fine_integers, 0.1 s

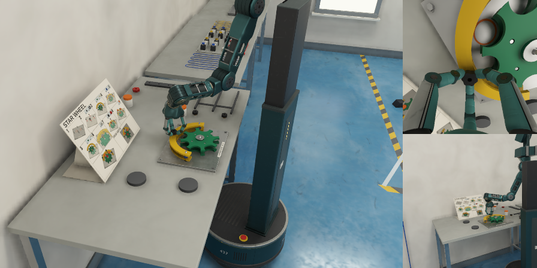R 271 332 71, 0 0 -100, -76 65 0, 22, tips 0 -20 152, 17 10 151, -16 9 151. Base. Camera -520 1584 1053, 38 -74 -56, -88 -47 2
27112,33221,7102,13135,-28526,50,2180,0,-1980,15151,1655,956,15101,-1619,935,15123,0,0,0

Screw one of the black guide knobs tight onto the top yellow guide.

27107,33236,7278,13141,-28526,51,856,0,-2080,15151,1557,957,15101,-1519,935,15123,-1,0,1
